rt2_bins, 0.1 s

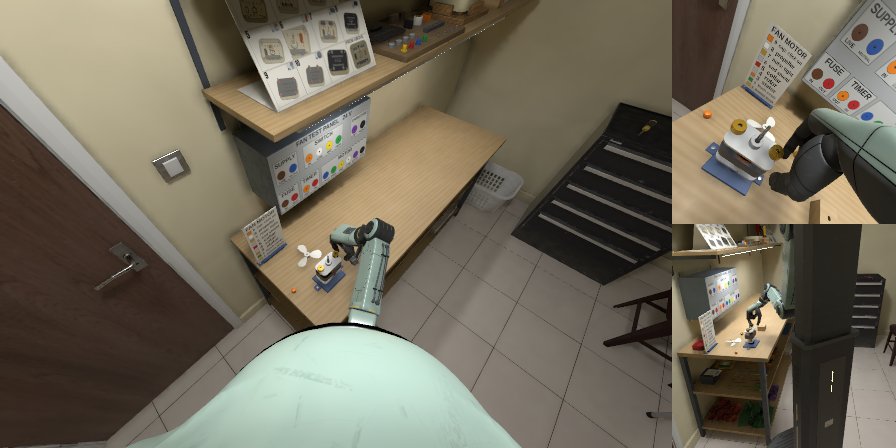R 618 28 141, 0 0 -100, 61 79 0, 14, tips 22 34 149, 20 82 150, 8 52 90, -13 48 79. Base. Head 5 52. Camera 106 7 978, 61 5 -79, 9 -100 0

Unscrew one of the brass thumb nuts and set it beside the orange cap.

0 127 131 128 128 128 128 221 127 128 128 128 128 128 128 128 128 128 128 128 128 128 128 128 128
